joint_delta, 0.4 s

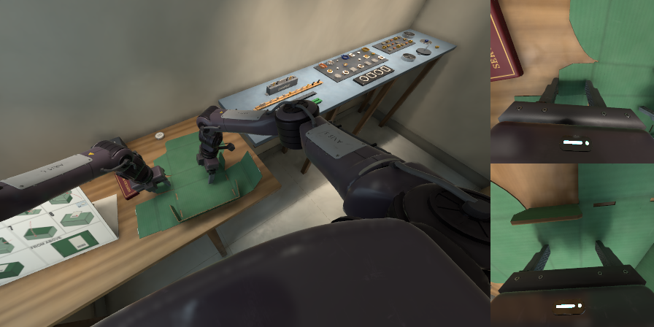R joints 72 12 -100 49 -59 7 38, 572 -51 17, 0 24 -97, -100 -1 0, 90. L joints 81 24 -117 67 -48 2 -42, 580 143 19, 15 -12 -98, 1 -99 12, 52. Torso joints 797. Base. Camera 115 -29 697, 52 -23 -82, -41 -91 0

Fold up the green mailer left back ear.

R486484494471516511489501 L527504517529475504513468 T499
